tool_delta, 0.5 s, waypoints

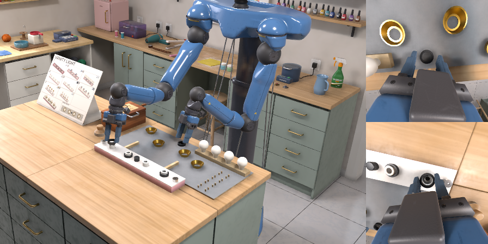R -285 923 1752, -11 94 -32, -95 0 32, 38. L 38 954 1849, -28 94 -19, -55 1 83, 52. Base. Camera 999, 2 43 90, 100 -4 0

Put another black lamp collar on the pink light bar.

R499500505500500500492 L500500500500500500500 B500500500
